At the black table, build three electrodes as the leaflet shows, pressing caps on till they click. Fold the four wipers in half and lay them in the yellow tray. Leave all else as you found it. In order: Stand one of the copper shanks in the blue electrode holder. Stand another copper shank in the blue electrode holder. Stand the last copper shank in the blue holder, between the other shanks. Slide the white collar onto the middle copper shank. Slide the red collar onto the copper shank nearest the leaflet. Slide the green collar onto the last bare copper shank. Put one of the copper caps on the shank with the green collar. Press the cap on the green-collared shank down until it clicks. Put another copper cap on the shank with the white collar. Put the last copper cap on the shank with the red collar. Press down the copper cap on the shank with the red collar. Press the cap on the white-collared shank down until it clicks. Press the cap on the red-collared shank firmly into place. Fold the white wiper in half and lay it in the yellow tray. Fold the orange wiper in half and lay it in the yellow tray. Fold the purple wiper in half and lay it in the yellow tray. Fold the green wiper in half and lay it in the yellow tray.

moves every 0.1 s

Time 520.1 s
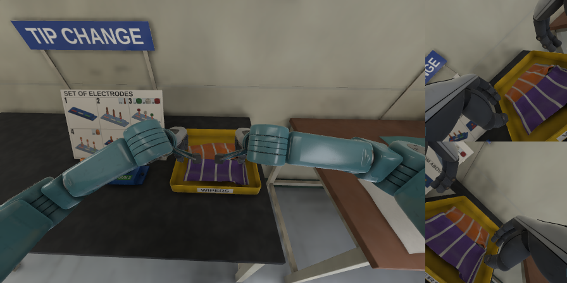C543 R523592335500599517503483599031t515524624i521570626m504570625e595560296 L477592337501599517497517402031t515476624i521430625m504430625e412579287 E500543

B499529500
B499533499
B499537499
B498540499
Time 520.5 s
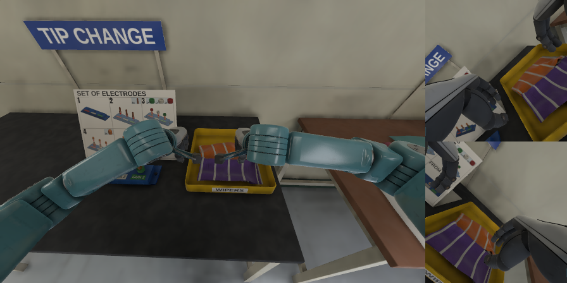C543 R523592335500599517503483599031t515524624i521570626m504570625e595560295 L477592337501599517497517402031t515476624i521430625m504430625e412579287 E500543

B498543499
B498547499
B498550499
B498553499
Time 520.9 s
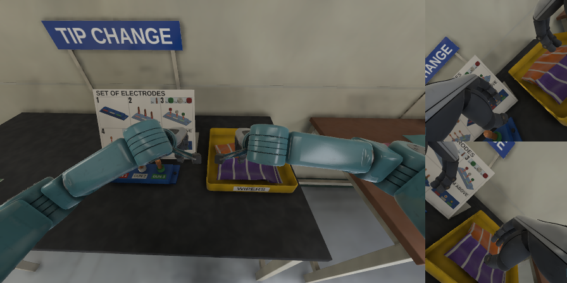C543 R524592335500599517503483599031t515524624i521570626m504570625e595560295 L477592337501599517497517402031t515476624i521430625m504430625e412579287 E500543

B498556498
B498559498
B497562499
B497564499
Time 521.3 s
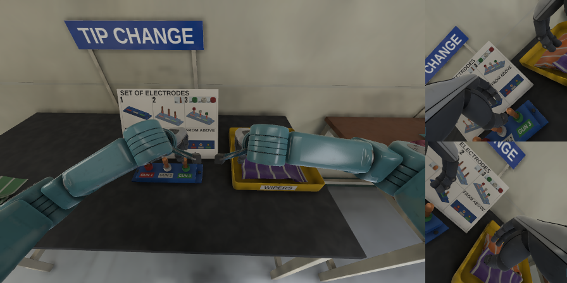C543 R523592335500599517503483599031t515524624i521570626m504570625e595560295 L477592337501599517497517402031t515476624i521430625m504430625e412579287 E500543

B498565498
B498567498
B497569498
B497570499
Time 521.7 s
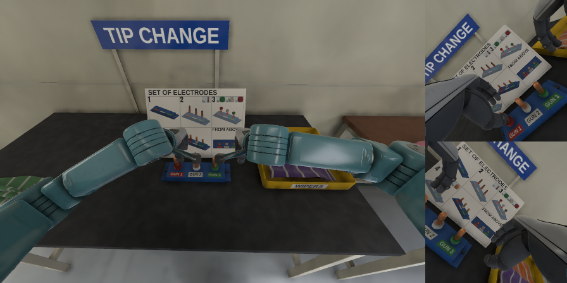C543 R523592335500599517503483599031t515524624i521570626m504570625e595560295 L477592337501599517497517402031t515476624i521430625m504430625e412579287 E500543

B497571499
B497572498
B497573498
L500500500 B497573498
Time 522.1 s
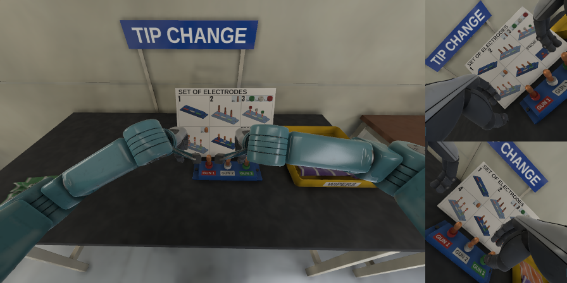C543 R524592335500599517503483599031t515524624i521570626m504570625e595560295 L477592337501599517497517402031t515476624i521430625m504430625e412579287 E500543

B497573498
B497573498
B497573499
B497573499
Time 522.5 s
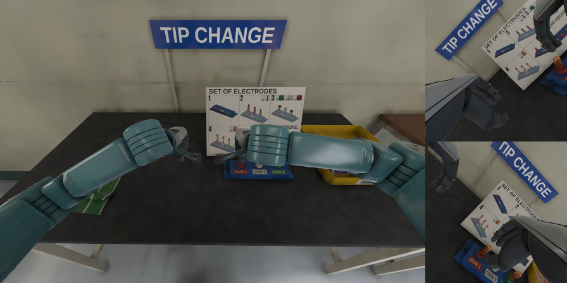C543 R524592335500599517503483599031t515524624i521570626m504570625e595560295 L478592337501599517497517402031t515476624i521430625m504430625e412579287 E500543

B497572498
B497570498
B498568498
B498567499
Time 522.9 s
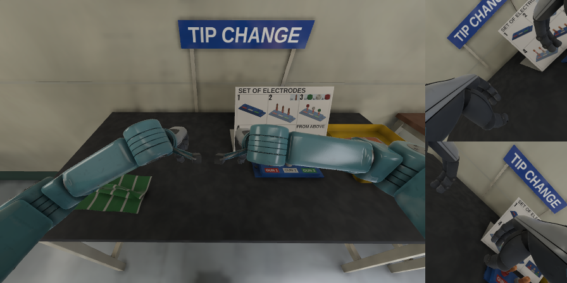C543 R524592335500599517503483599031t515524624i521570626m504570625e592560295 L478592337501599517497517402031t515476624i521430625m504430625e408579287 E500543

B497566499
B497564498
B498561498
B498558499
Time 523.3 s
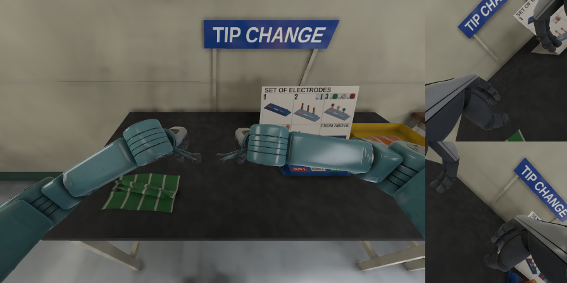C543 R524592335500599517503483599031t515524624i521570626m504570625e592560295 L478592337501599517497517402031t515476624i521430625m504430625e409580287 E500543

B498556499
B498554499
B498551499
B498547499
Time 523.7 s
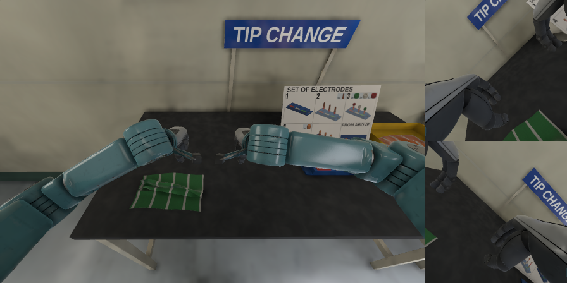C543 R524592335500599517503483599031t515524624i521570626m504570625e595560295 L478592337501599517497517402031t515476624i521430625m504430625e412580287 E500543

B498543499
B498540499
B498537499
B499533499
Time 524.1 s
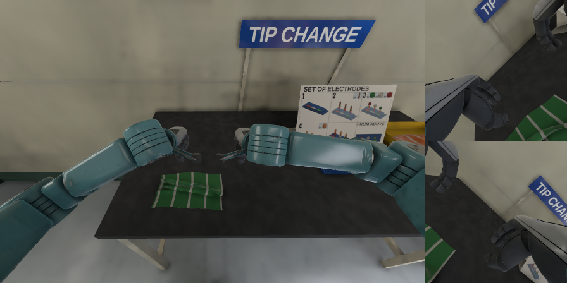C543 R524592335500599517503483599031t515524624i521570626m504570625e593560295 L478592337501599517497517402031t515476624i521430625m504430625e410580287 E500543

B499529499
B499525499
B499521499
B499516500
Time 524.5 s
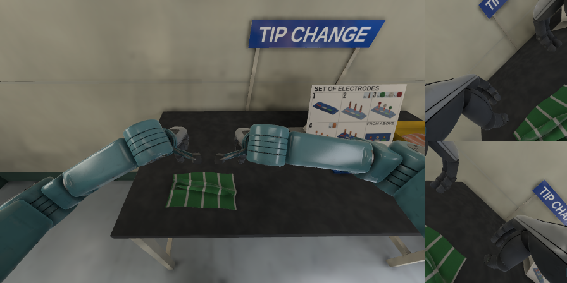C543 R524592335500599517503483599031t515524624i521570626m504570625e594560295 L478592337501599517497517402031t515476624i521430625m504430625e411579287 E500543

B500512500
B500508500
B500504500
hold
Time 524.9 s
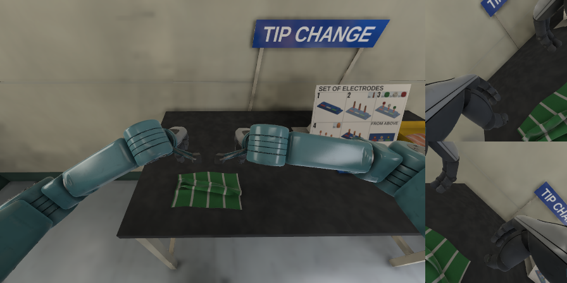C543 R524592335500599517503483599031t515524624i521570626m504570625e595560295 L478592337501599517497517402031t515476624i521430625m504430625e412580287 E500543

hold
hold
hold
R500501501 L500501500
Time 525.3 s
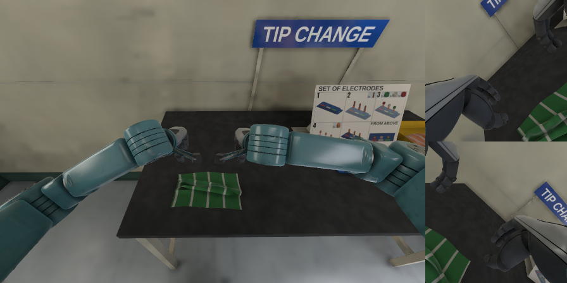C543 R524592335500599517503483599031t515524624i521570626m504570625e595560295 L478592337501599517497517402031t515476624i521430625m504430625e412579287 E500543

R499508504 L499508503
R498517507499500500500 L498517507499500500500
R497526511 L497526510498499500500
R496532514499499500500 L496532512
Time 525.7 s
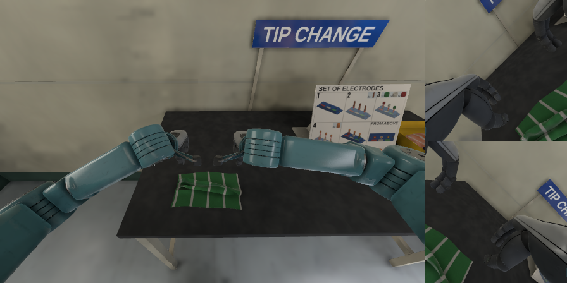C543 R523598338500599516503484599031t515524624i521570626m504570625e594563295 L477598339501599516497516401031t515476624i521430625m504430625e411582285 E500543

R495538517498498500500 L496538515499499500500
R494541519e492514498 L495541516498499500500
R495539517499499500500e492512499 L496539515498499500500
R496532514 L497532512499499500500
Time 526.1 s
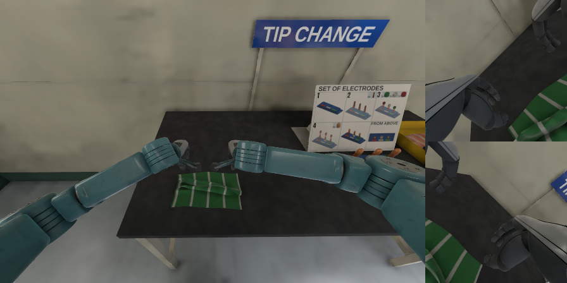C543 R521613345501599513501487599031t515524624i521570626m504570625e591569294 L475613345500599513498513401031t515476624i521430625m504430625e411586281 E500543

R497523510499500501500 L498524509
R498518507 L498518506
R499516502 L499515502500500500500e499502497
R500516499 L500515498e499502497
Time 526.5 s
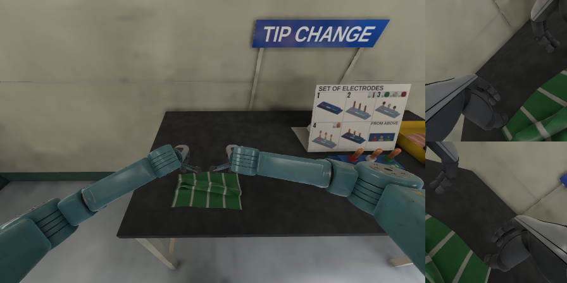C543 R520624348500599512501488599031t515524624i521570626m504570625e589573293 L474624348500599512499512401031t515476624i521430625m504430625e412588280 E500543

R500515497 L500515497
R500513497500500500500 L499514497
R500510498 L499510498
R500507499 L500507499
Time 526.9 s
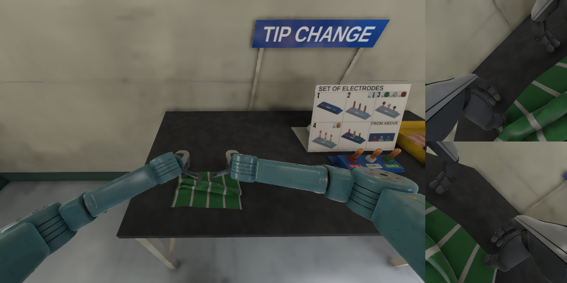C543 R520629347500599512501488599031t515524624i521570626m504570625e588575292 L474629347500599512499512401031t515476624i521430625m504430625e411590278 E500543

R500504499 L501504499
hold
Lt501501501
R501504500t501498501
R501504501 Lt502502501
R501504502t502498501 L500504502
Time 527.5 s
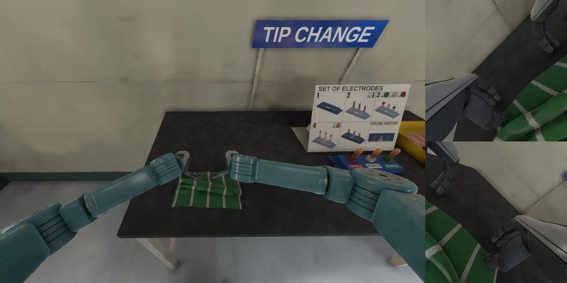C543 R519629348500599512501488599030t514525624i521570626m504570625e588576292 L474629347500599512499512401030t514475624i521430625m504430625e411590278 E500543

R501504504t502498500 L500504505
R501504507t502498500 L500504508
R501504509 L500504510
R501505512 L499505512t503497500
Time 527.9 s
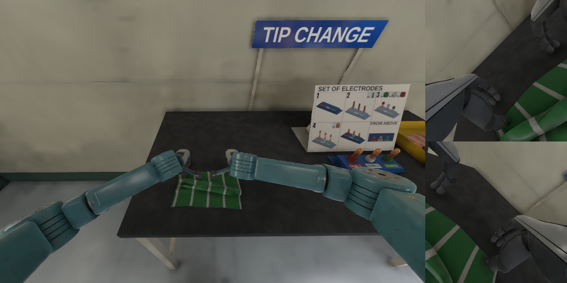C543 R520629350500599511501489599036t515519625i521570626m504570625e588575293 L474629350500599512499512401037t514482625i521430625m504430625e412590280 E500543

R501505514t502504500 L499505515
R501505516t502509500 L499505517t503489499
R501505517t502513499e495497504 L500506518t503487499
R502505517t503516499 L499505518t503485498
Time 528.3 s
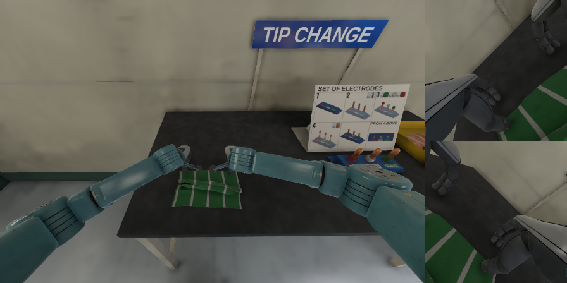C543 R519629355500599511501489599042t514513625i521570626m504570625e586574295 L475629355500599511499511401041t515486625i521430625m504430625e415589282 E500543

R502505518t503518498 L499505519t503483498
R501505518t502518498 L500505519t502484498
R501505517t502517497 L500504518t502487498
R501505516t501514497 L500504517t501490498
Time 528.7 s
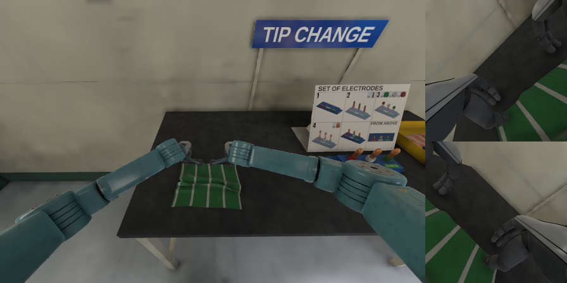C543 R519629360500599511501489599033t516522625i521570626m504570625e583573296 L474629361500599511499511401030t516475624i521430625m504430625e418587285 E500543

R501504516t501511498 L500504517
R501503516t500507499 L499503517t500496499
R501502516t500504500 L499503517t499498500
R501502516t499501500 L500502517t499499500e507493507
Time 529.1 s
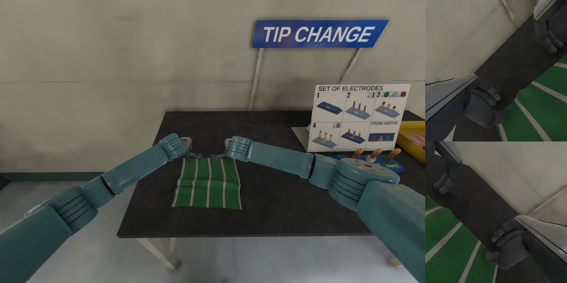C543 R520630366500599511501489599023t517531623i521570626m504570625e580572297 L475630368500599512499512401026t517470623i521430625m504430625e421586287 E500543

R501502516t499499500 L499502517t499500500
R501503515t499498500 L499503516t499500500
R501503512t499498500 L500503513t499501500
R501503511t499500500 L499503512t499500500
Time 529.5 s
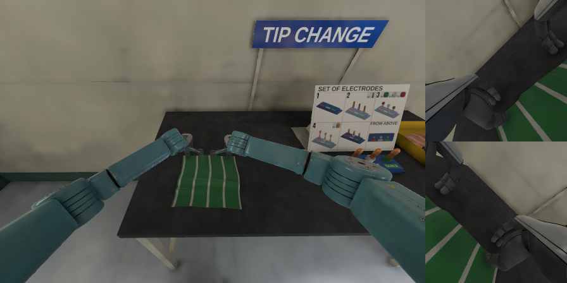C543 R519629371500599512501488599029t515526624i521570626m504570625e577572298 L475629373500599512499512401030t516475624i521430625m504430625e424583290 E500543

R501504510t500501500 L499504511
R501504508 L500504508
R502504506 L499504506
R502505505
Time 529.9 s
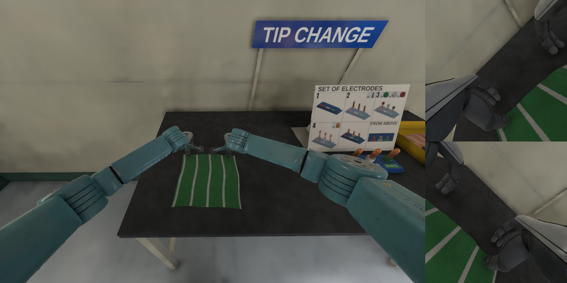C543 R519629374500599511501489599034t515521625i521570626m504570625e576571299 L475629377500599512499512401034t514479625i521430625m504430625e426582292 E500543

Rt500506499 Lt501493499
Rt500507499
Rt500508499 Lt501492499
R501504502t500505499i500503500m500503500 Lt501496499i500496500m500496500
R501499502t500504499i500504500m500504500 L500499502t501497499
R501494500e504494502 L500494500t501498499
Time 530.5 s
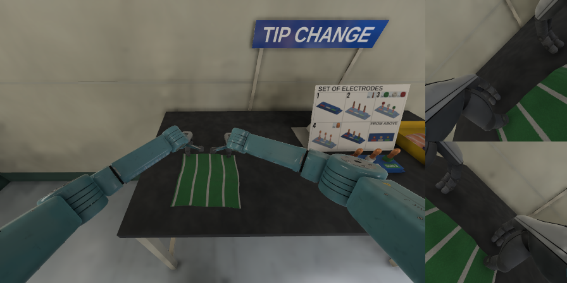C543 R520629374500599511501489599034t515523624i521572626m504572625e576571298 L474629377500599511499511401035t515477624i521427625m504427625e426582291 E500543

R501489494500500500500t500501500 L500488494500500500500
R500486486499500500500t500497501 L500486486499500500500t500503501
R501489476498501500500t500496501 L500489475497500500500t500504501
R500493467496501500500t500496500 L501494466496501500500
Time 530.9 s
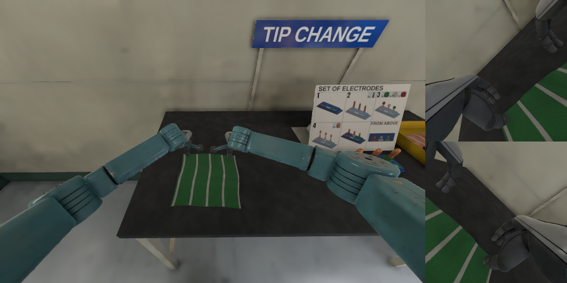C543 R520624368500599510501490599037t515522625i521574626m504574625e580569298 L475624371500600510499510401037t515478624i521426625m504426625e422582290 E500543

R501498460495501500500 L501498459496501500500t500502500e480506488
R501501458495501500500 L501501456495501500500
R501505462496501500500e512503494 L501505460495501500500
R501508469496501500500 L500508468496501500500
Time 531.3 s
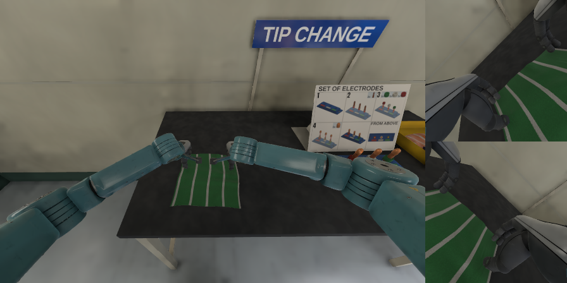C543 R520624352500600505503495600039t515519624i521574626m504574625e587571295 L475624353500600505498505400039t515480624i521426625m504426625e414586284 E500543

R501510479 L500510478497501500500
R500511487498500499500 L501511487
R500510494 L501510494
R500510498499500500500 L500510498499500500500
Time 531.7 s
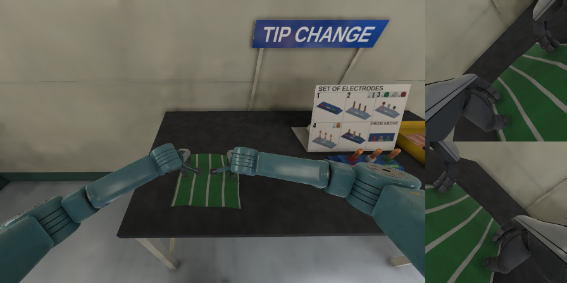C543 R521628345500600502503498600040t515519624i521574626m504574625e588573293 L475628346500600502497502400039t515480624i521426625m504426625e413588281 E500543

R500509500 L500509500
R500507500 L500507500
R500505500 L500505500
hold
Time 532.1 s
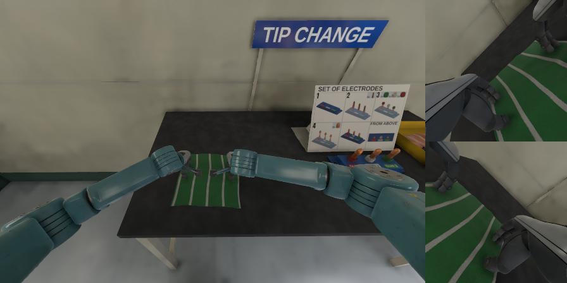C543 R520630345500600502503498600040t514519624i521574626m504574625e588574293 L475630347501600502497502400040t515480624i521426625m504426625e413589281 E500543

hold
Rt501505501i500494500m500494500 Lt500495500i500504500m500506500
Rt501511501i500488500m500489500 L500505500t500489500i500510500m500511500
Rt501512500i500492500m500489500 Lt500488500i500511500m500511500
